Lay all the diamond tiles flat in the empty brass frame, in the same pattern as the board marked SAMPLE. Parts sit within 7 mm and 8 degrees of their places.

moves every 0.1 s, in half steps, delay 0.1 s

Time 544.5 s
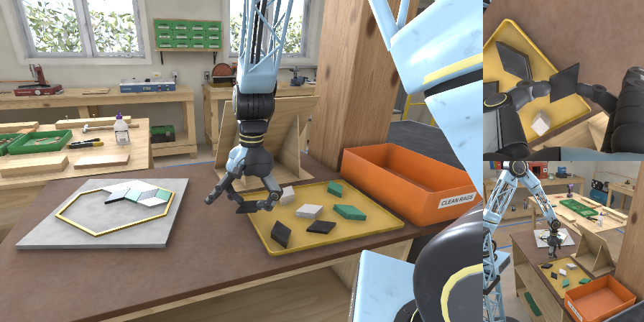C523 R500596402500600500408500540038t500467658i530611668m500529660r470611667e516430340

R385498513500478503500e452520505
R385500513500478503500e452522505
R385500513500476500500
R383500515502476501500
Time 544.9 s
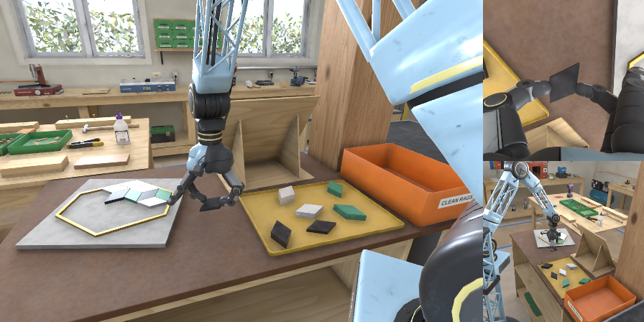C523 R475596405501600500403501524038t500467658i530611668m500529660r470611667e505434341

R383504515500478503500
R387508512500480503500
R396512511502480501500
R411514510502482501500
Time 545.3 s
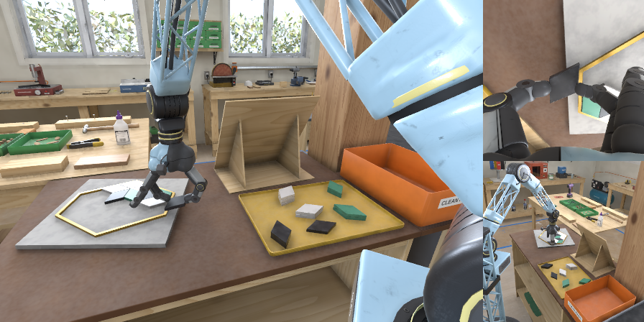C523 R450597408500600500400500507038t500467658i530611668m500529660r470611667e494441343

R433514508499486502500
R455510507500492503500
R478504504502496501500
hold
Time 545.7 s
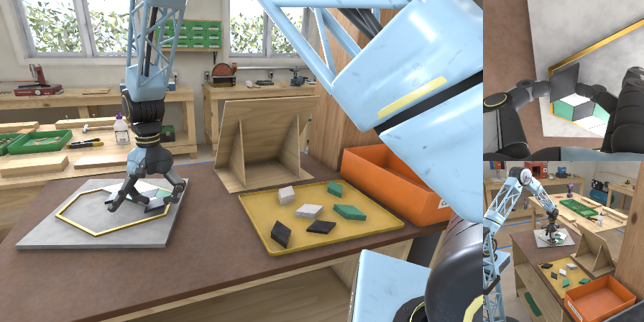C523 R436600410500600500400500498038t500467658i530611668m500529660r470611667e486448346

hold
hold
R498504496500500503500
R496506495
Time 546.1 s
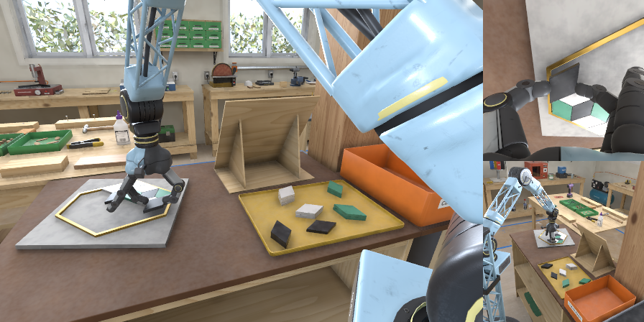C523 R436600410500600500400500498038t500467658i530611668m500529660r470611667e486448346

R498506496
R498506499
R500510500
R500512500
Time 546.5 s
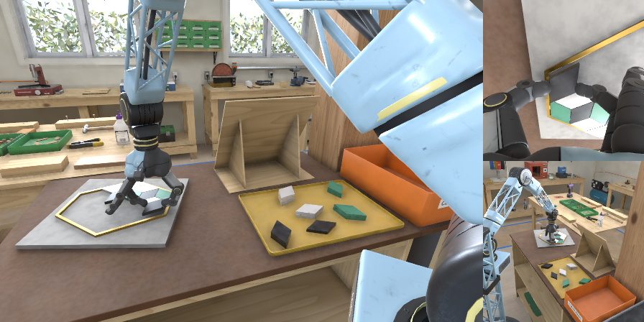C523 R436602410499600500400499498038t500467658i530611668m500529660r470611667e486449346

R500512500
R500512500
R500508503
R500504503
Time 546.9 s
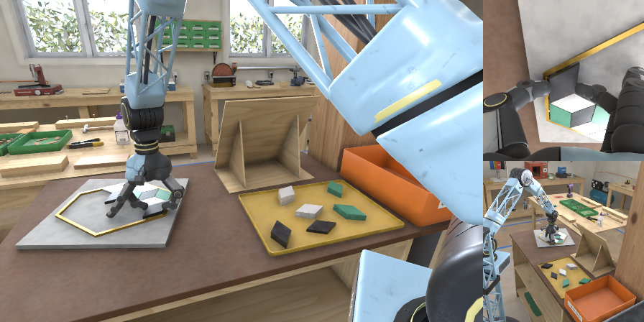C523 R436604410499600500400499498038t500467658i530611668m500529660r470611667e485450347

hold
R500500500
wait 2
R500500500t500501499i500503498m500498499
R500502500t500500499i500501500m500499500
Rt500499500m500501500
